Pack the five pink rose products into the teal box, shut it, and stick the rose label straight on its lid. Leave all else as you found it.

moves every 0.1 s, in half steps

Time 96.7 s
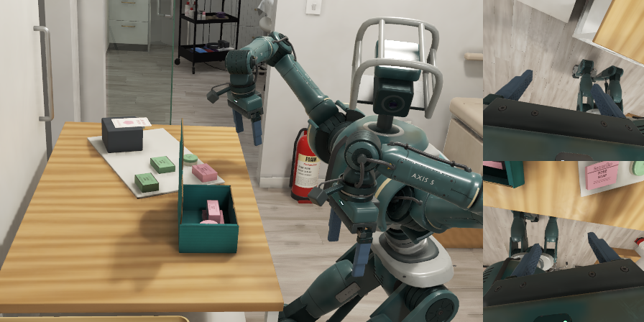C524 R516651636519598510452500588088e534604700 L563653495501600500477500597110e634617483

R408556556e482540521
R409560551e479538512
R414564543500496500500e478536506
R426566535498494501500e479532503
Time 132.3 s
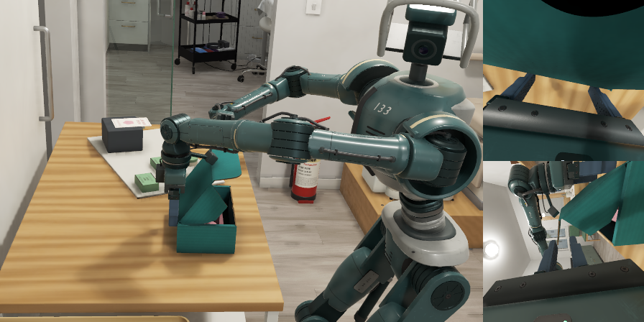C524 R501647608506500400483598499025e555630709 L475678571500600500506500400100e535607527

R489486497494500563500
R489486497494500572500
R489484497495500576500
R489484497494498579500
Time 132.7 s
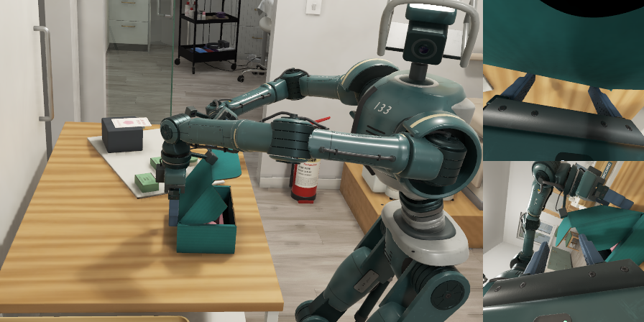C524 R499644607507500400436577495061e554632708 L475678571500600500506500400100e535607527

R489482497494498579500
R488482495493498577500e491506491
R486482496493500577500
R488484495493500577500
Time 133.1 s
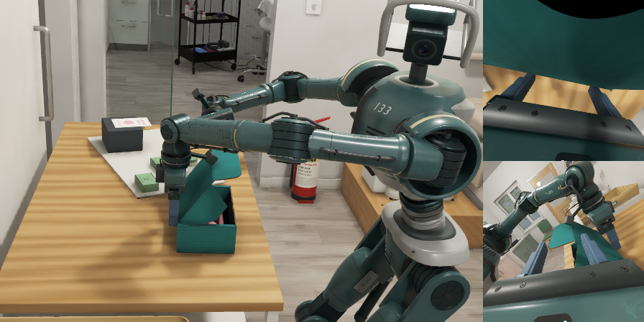C524 R497641607508500400407535492064e553634706 L475679571500600500506500400100e535607527

R494486481495498569500
R498488460496498558500
R502492442496500539500
R507498432498500522500
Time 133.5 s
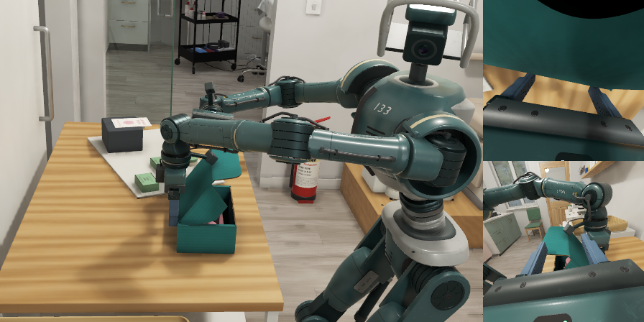C524 R495638599509500400401486491064e549638701 L475679571500600500506500400100e535607527

R508498436498500513500
R507500450498500508500
R508510473499502507500e492502491
R511520491499502507500
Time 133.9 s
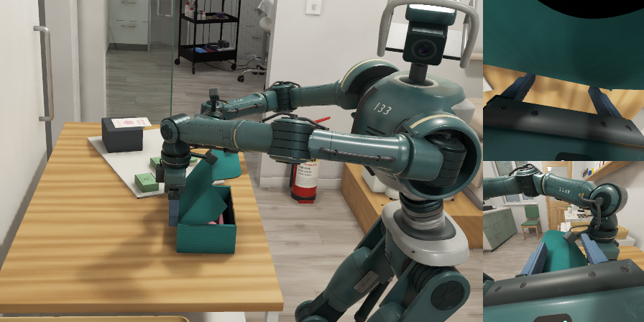C524 R497638588509500400403478492064e545640696 L475678571500600500506500400100e535607527

R511524503499500507500
R511526503500500509500 L500500500
R508530502499500510500
R507532501499500510500
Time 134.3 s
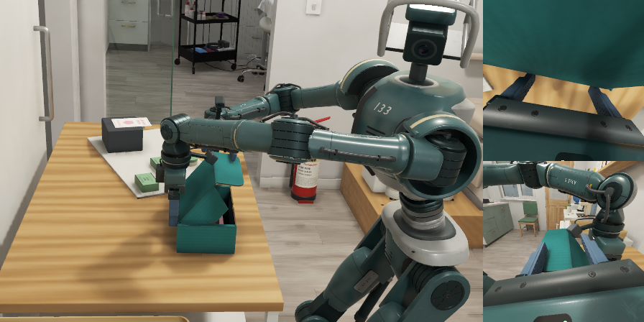C524 R499644588508500400405471492064e547643697 L475678571500600500506500400100e535607527

R504536500
R503536501
R500538500
R497538499
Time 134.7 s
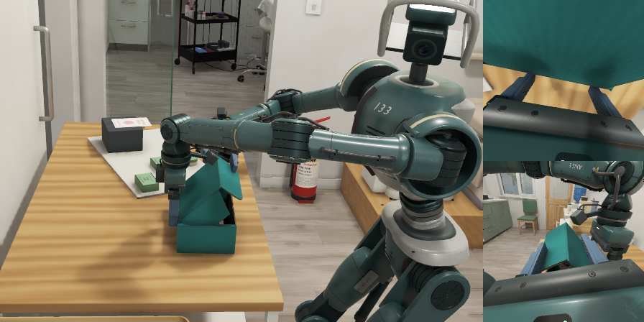C524 R500651588508500400405469492064e549646696 L475678571500600500506500400100e535607527

R493536499
R490534499
R488536500
R491538500
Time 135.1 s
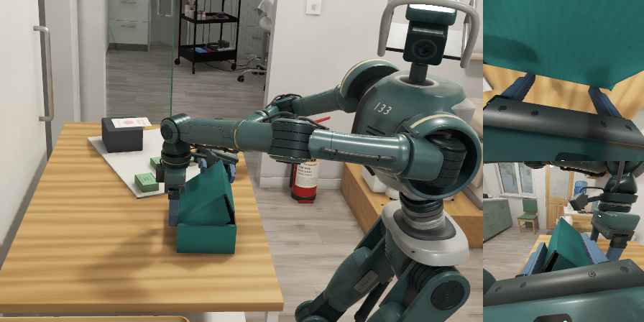C524 R499659588509500400405469492065e549650694 L475678571500600500506500400100e535607527

R497540499
R502538499
R503530501
R501520502
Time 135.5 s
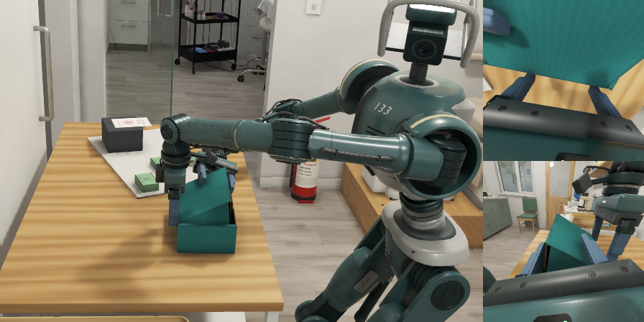C524 R499665588509500400405469492065e550653693 L475678571499600500506500400100e535607527

R498514501
hold
hold
R500508500501500486505
